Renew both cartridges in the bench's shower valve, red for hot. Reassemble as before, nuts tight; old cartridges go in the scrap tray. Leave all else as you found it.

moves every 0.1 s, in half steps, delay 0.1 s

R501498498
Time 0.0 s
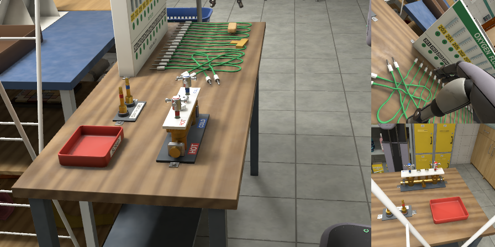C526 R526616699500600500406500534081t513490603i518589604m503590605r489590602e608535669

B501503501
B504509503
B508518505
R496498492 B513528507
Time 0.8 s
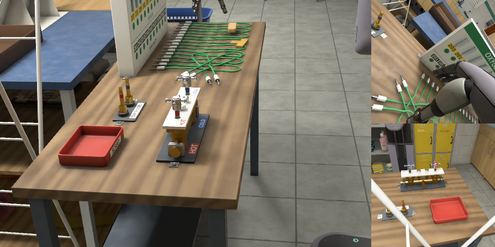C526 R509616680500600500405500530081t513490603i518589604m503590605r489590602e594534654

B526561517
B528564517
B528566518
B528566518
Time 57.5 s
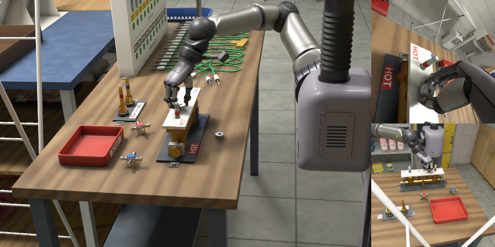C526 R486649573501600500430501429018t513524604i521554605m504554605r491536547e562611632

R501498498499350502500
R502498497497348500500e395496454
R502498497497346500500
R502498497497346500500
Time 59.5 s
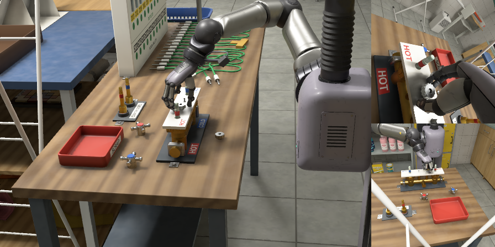C526 R486649573501600500406501466031t513517605i520561606m505561605r492534555e564606630

R497498498500646503500
R497496498500650503500
R497496498500652503500e421412384
R498498499500654503500
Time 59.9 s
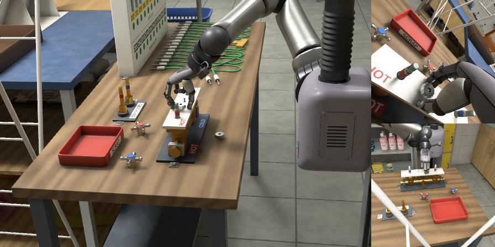C526 R486649573501600500412501548031t513517605i520561606m505561605r492534555e556591618

R498500499502652501500
R501500498502652501500
R502498497501650498500
R502498497503650500500e453482387
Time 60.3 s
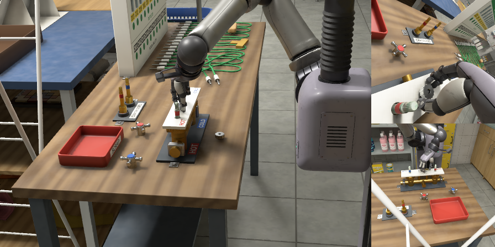C526 R486649573500600500483500599031t513517605i520561606m505561605r492534555e543581598

R501500498501650498500e466480369
R500498497502626501500t500506500i500494500m500495500e480480377
R498496496500578503500e489490416
R498496496500534503500i500494500m500495500
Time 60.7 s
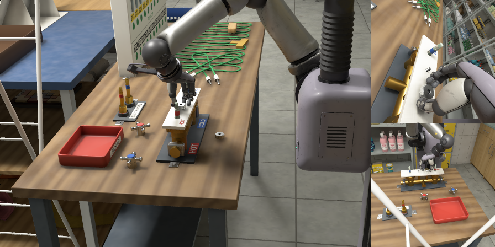C526 R486649573501600500569499572026t513520605i520558606m505559605r492534555e535577575

Rt500500499i500495500m500495500
Rt500501500i500498500m500499500
Rt501509498i499496499m500497499r500500499
Rt502517495i499493497m500494497r500500497
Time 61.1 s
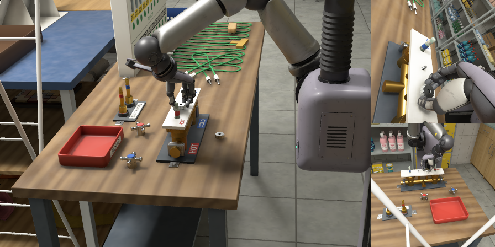C526 R486649573500600500575500566022t512521605i520555606m505556606r492534555e535577573

Rt502521493i498490496m500492496
R501500498500472500500t502518495
R503498500500426500500t502517495r500500498
R503498500500382500500t502516496i499491498m499493498r500500498e556468521
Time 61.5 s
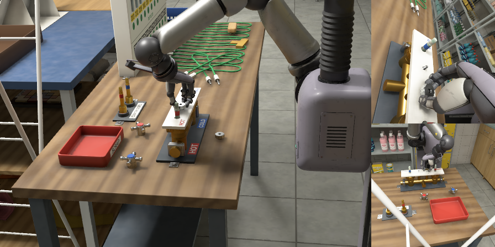C526 R486649573500600500570500572018t513524604i520555605m506555605r492534553e536577573

R503498500500358500500t501515495r500500498
R500498500500350500500r500500498e576476569
R501500498498348499500m500494498r500500498e565504626
R501500498498346499500t500515496i499492498r500500498e547550684
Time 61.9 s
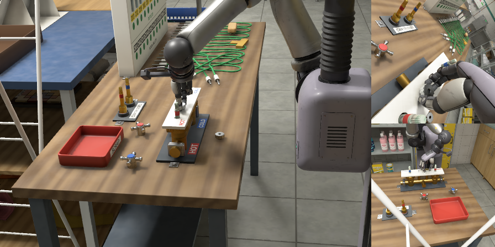C526 R486649573500600500496500600018t513523604i520554606m505554605r492534550e546572578

R501500498500348500500e539594713
R500498500499348502500e546616696
R500498497499350502500r500501499e552634668
R500500497499352502500e555638636
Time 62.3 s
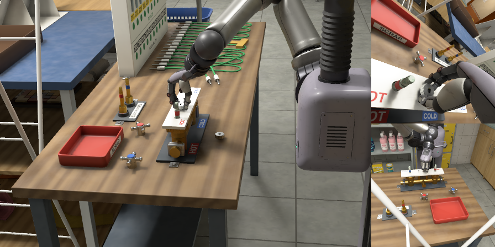C526 R486649573501600500419501558018t514524604i520555606m505554605r492534548e554583610

R501500498499356502500
R500500500500362503500t500510497i499494498m501496498r500501499
R500500500502366501500t500512497i499493498m500495498
R500500500502370501500t500513496i499492497
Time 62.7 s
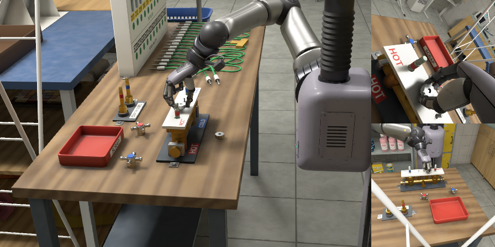C526 R486649573501600500402501478019t513524604i520554606m505555605r492535547e563604629

R498500499500368500500t501514496m500494498r500501500
R498500499499366502500
R500498497499358502500i498492498
R500498497499354502500
